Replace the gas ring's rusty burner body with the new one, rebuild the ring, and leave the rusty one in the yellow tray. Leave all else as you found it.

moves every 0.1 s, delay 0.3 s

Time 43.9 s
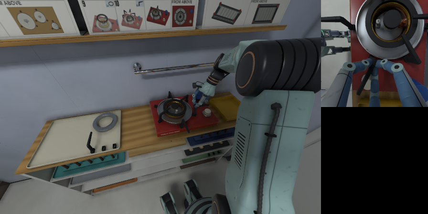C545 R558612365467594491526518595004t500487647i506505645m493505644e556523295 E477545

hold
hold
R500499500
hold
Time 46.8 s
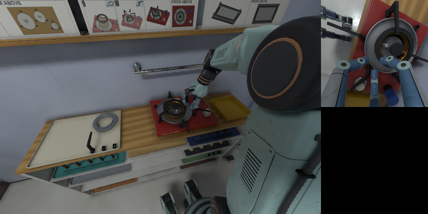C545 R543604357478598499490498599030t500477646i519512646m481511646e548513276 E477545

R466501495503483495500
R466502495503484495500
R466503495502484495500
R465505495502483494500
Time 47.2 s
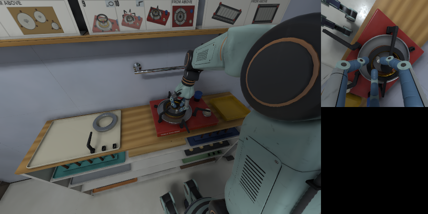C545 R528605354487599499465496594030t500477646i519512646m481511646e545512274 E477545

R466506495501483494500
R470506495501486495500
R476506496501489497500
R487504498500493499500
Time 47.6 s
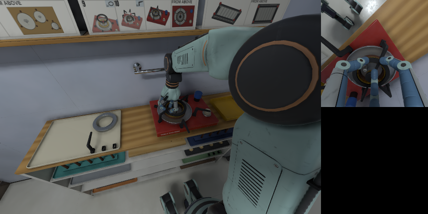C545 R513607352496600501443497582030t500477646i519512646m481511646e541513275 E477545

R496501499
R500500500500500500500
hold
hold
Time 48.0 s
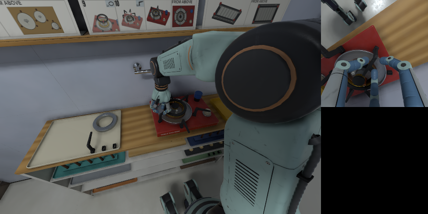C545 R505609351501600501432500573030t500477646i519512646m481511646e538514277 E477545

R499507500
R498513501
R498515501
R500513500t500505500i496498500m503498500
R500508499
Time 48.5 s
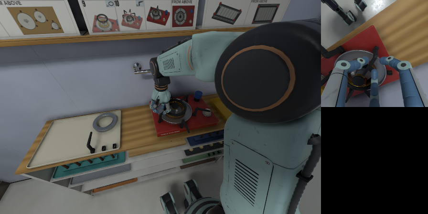C545 R505610351501600501432500573030t500477646i519512646m481511646e537515277 E477545

R500503499t500505500i496497500m504498500
R500501500t500505500i496497500m504498500
Rt500505500i496497500m504498500
Rt500505500i496498500m504498500
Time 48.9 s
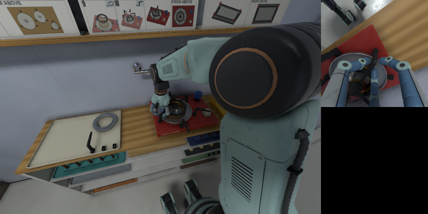C545 R504615351501600501432500573024t500480647i517510646m482510646e536516279 E477545

Rt500505500i496498500m504498500
Rt500499500i495497500m504498500
Rm499500500
Rt500499499i495496499
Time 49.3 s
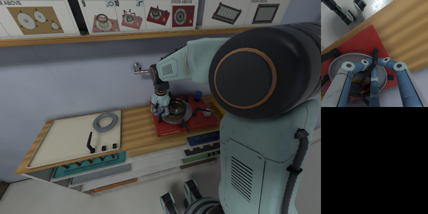C545 R504615351501600501432500573014t500486647i513508647m487508646e536516279 E477545

Ri494496499
Rt500504498i496497497m503498498
Rt500510496i489493493m512493494
Rt500516492i484489487m518489489
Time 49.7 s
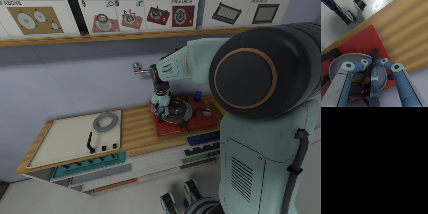C545 R504615351501600501432500573012t500484647i509506647m488508647e537516279 E477545

Rt500517491i483487486m517490489
R500499500499500500500m514490490
R500493500i485488488m515490490
R500487500
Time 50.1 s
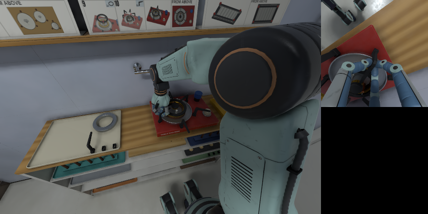C545 R504615351501600501432500573004t500486646i505505646m492505644e536516279 E477545

R500483500
R499482500500499499500
R490485497500497498500
R479490494501493498500i486488489
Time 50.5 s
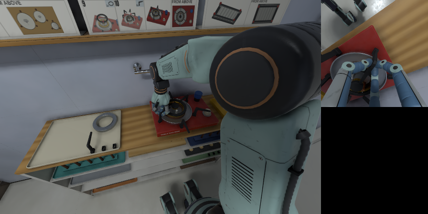C545 R504613351501600500432500573003t500486646i504505645m493505644e537515279 E477545

R466498490502488496500
R457503487503485495500i485488488
R453506485503484495500
R453506485503484495500
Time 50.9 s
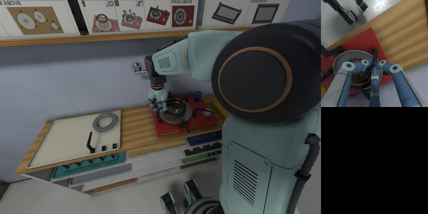C545 R500606350503600501428501569002t500486646i503505644m495504643e536515277 E477545

R452506485503484495500
R451506485503483495500
R453506485503483495500
R453506485503484496500
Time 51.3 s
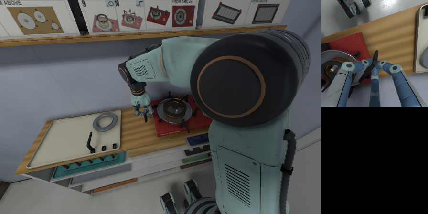C545 R481608345510599507414505551002t500486646i503505644m495504643e528517278 E477545

R453507483503484495500
R454507482503484495500
R456508477503484495500
R458508472502485494500
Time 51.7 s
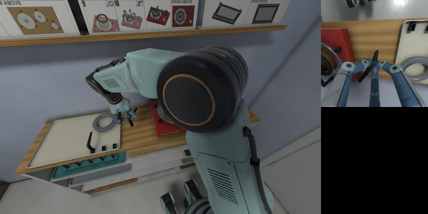C545 R460611338515598514405511529002t500486646i503505644m495504644e516523280 E477545

R460509469501485493500
R462510468501486493500
R463510467501486493500
R465509468501487494500
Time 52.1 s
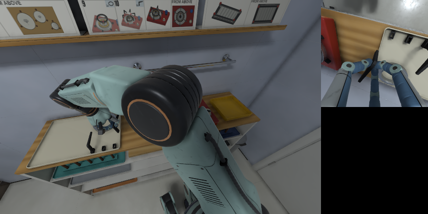C545 R441614329520595522402519507001t500486646i502505644m495504644e503530278 E477545

R471507474501489495500
R480505482501493497500
R490503491500496499500
R497501497
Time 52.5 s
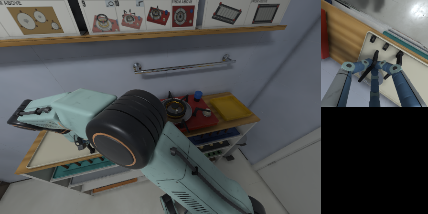C545 R424618315525593528405530487002t500486646i502505644m494504644e489539273 E477545

hold
hold
R501500500501500500500
R503502501501499499500
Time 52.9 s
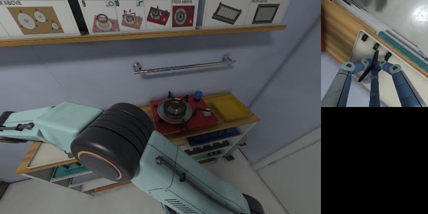C545 R419620310526592530408532480002t500486646i502505644m494504644e485543270 E477545

R504503501501498498500
R505503501
R505503501501499498500
R505503501501499498500
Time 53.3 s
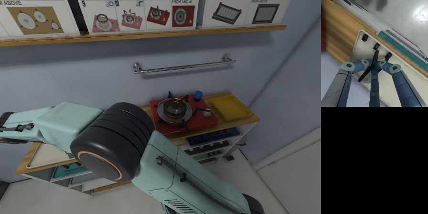C545 R419620310526591531408533480002t500486646i502505644m494504644e485542270 E477545

R504503500501498498500
R504503500
R503502501
R501502501
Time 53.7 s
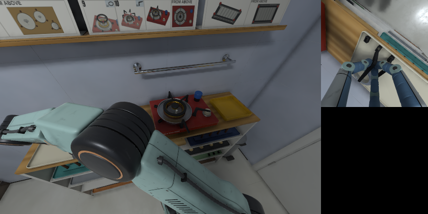C545 R422622311528590533409536478002t500486646i502505644m495504644e485542270 E477545

R500502500
R500503500
R500502500
R500502500
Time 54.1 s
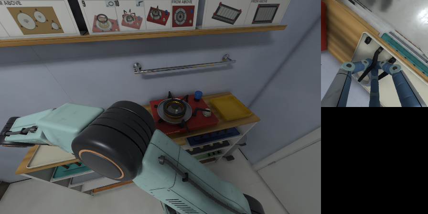C545 R423623311528590534410537477002t500486646i502505644m494504644e486541270 E477545

R500502500
R500503500
R500500500
hold
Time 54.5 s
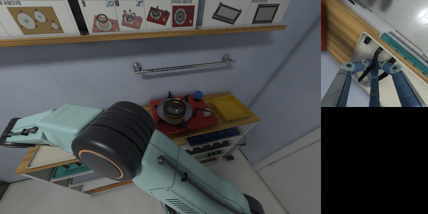C545 R423624311528590534410537477002t500486646i502505644m494504644e486542270 E477545

hold
hold
hold
hold
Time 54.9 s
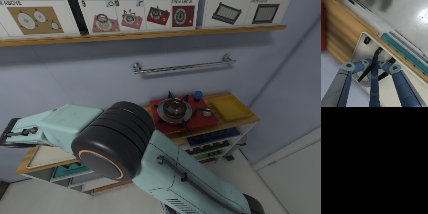C545 R423624311528590534410537477002t500486646i502505644m494504644e485542270 E477545

R499500497499500501500
R498500494497500502500
R499500496495500505500
R501500500494500507500
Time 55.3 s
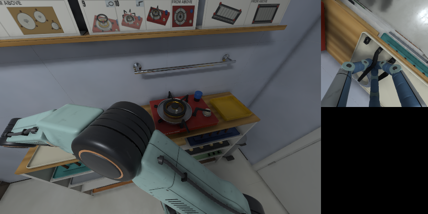C545 R423624311528590534410537477002t500486646i502505644m494504644e485542270 E477545

R504499503492500508500
R506500506491500509500
R507501508491500508500
R506501508493500507500
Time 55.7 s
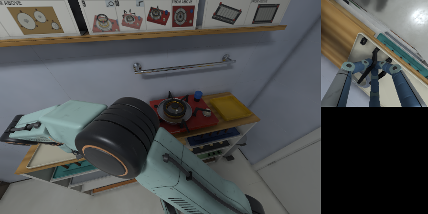C545 R422624310522593528408530475002t500486646i502505644m494504644e488539271 E477545

R503501505496500504500
hold
hold
hold
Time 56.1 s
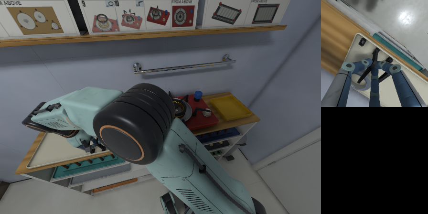C545 R425625312511598517405516473002t500486646i502505644m494504644e495534275 E477545

R501501500
R501503501
R501505501
R501505501t500512494i489491492m510493493
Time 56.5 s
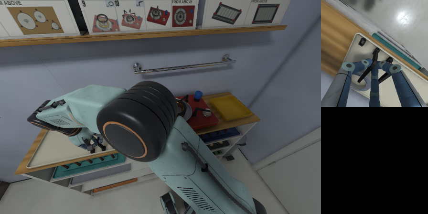C545 R425625313510598516405514472001t500486646i502505644m495504644e495534275 E477545

R501503501t500504498i496497497m504498498
Rt500499500i501500500m499501500
Rt500497500i503501500m497502500
Rt500496500i504502500m496502500
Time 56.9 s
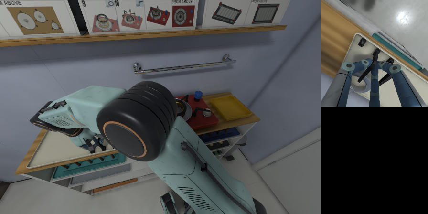C545 R425627313510598516405514472002t500486646i502505644m494504644e495535275 E477545

Rt500491499i512506500m491505501
Rt500493500i513505501m491505502
Rt500497500m492504502
R500498500t500501500i506501501
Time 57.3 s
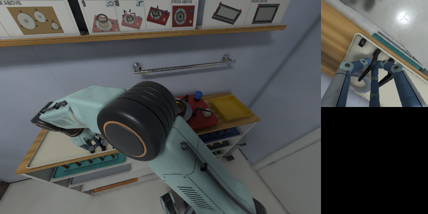C545 R425627313510598516405514472009t500482647i506507645m491506644e495535275 E477545

R501487503m497501501
R503475507
R514472515501500501500
R526475524503500502500
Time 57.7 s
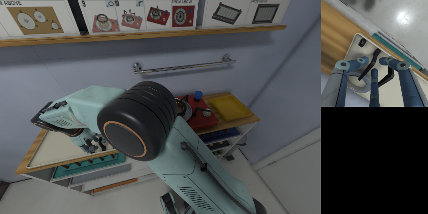C545 R425627313510598516405514472028t500476646i518511646m482511646e495534275 E477545

R535481530505500503500
R540485534505500503500
R542487535505501502500
R542487535506501502500
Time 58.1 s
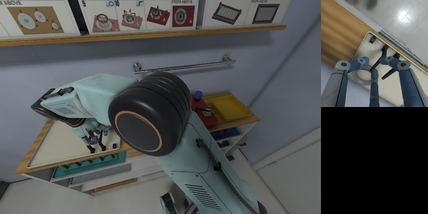C545 R431616319509598518405513473029t500477646i519511646m480511647e502529276 E477545

R541488534506500503500
R542488534505500503500
R542490534505500502500
R541492535506501502500
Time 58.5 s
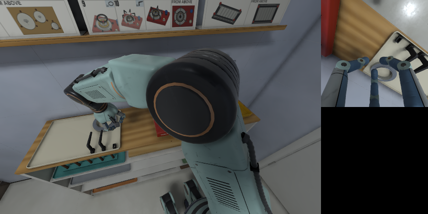C545 R449610334505597525404511474029t500477646i519511646m480511647e516521276 E477545

R542495536506501503500
R543497535506500503500
R543499535506500503500
R543499535506501503500
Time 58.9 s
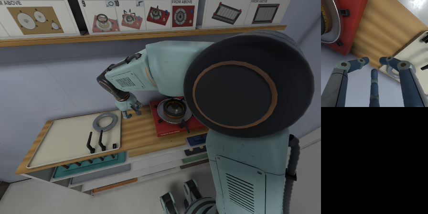C545 R467606350501594533404509475029t500477646i519511646m480511647e528516275 E477545

R542500535506501503500
R543500535506500503500
R543500536506500503500
R542500536506501503500
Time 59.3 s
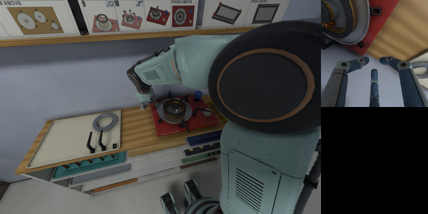C545 R486605365496591540403506476029t500477646i519511646m480511647e535514274 E477545

R543502535505501503500
R540502533505500503500
R533501528505500502500
R525501520504501501500
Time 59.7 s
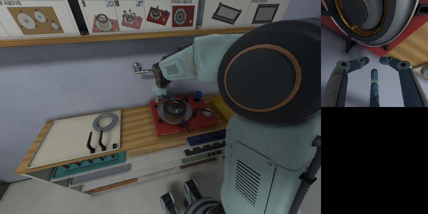C545 R504605381492587548403503477029t500477646i519511646m480511647e539514277 E477545

R513501510
R504501503501500500500
hold
hold
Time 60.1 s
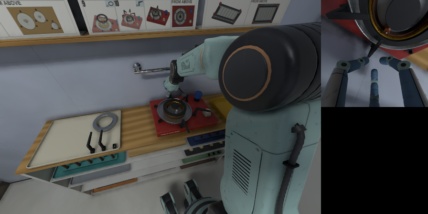C545 R519605392489584553403501477029t500477646i519511646m480511647e541516282 E477545

hold
hold
R499509506
R498518512500501501500
R498522513
